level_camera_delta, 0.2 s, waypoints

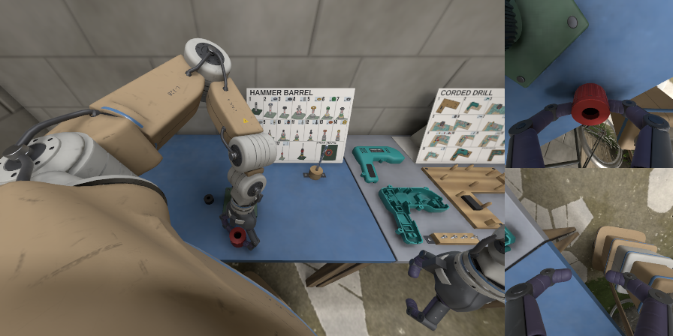R 335 441 50, 0 100 0, -58 0 -81, 46, tips 0 -32 130, 0 31 131. L -48 521 185, -15 97 -19, 79 0 -61, 42, tips 0 32 133, 0 -27 130. Base. Head 43 48. Camera 541, 0 74 67, 100 0 0

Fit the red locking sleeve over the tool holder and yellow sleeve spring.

R500500500500500500499t500500500i500500500 L514472510500493500485t500490493i500511497 E499500
